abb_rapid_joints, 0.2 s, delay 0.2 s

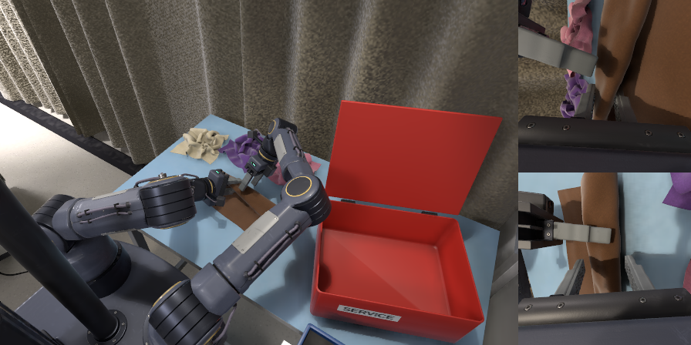R joints 9 71 48 59 -37 87 -45, 532 -24 57, -38 31 -87, 90 -9 -42, 58. L joints -69 83 -60 123 -10 -51 -30, 523 20 32, 83 -26 -50, -50 6 -86, 25. Torso joints 516. Base. Camera -66 -451 868, 59 38 -72, 54 -84 0
T_ROB_R: MoveAbsJ [8.9,70.5,47.9,59.2,-37.1,86.9,-45.3], vmax, fine, tool0;
T_ROB_R: g_MoveTo 57.6;
T_ROB_L: MoveAbsJ [-69.1,83.0,-59.7,123.0,-10.3,-50.9,-29.7], vmax, fine, tool0;
T_ROB_L: g_MoveTo 25.5;
Set_torso [516.2];
Set_base [0.0,0.0,0.0];

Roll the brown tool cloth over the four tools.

T_ROB_R: MoveAbsJ [9.4,71.5,47.1,61.8,-37.6,83.8,-44.6], vmax, fine, tool0;
T_ROB_L: MoveAbsJ [-69.0,83.0,-59.7,123.0,-10.3,-51.0,-29.7], vmax, fine, tool0;
T_ROB_L: g_MoveTo 23.1;
Set_base [0.1,0.0,0.0];
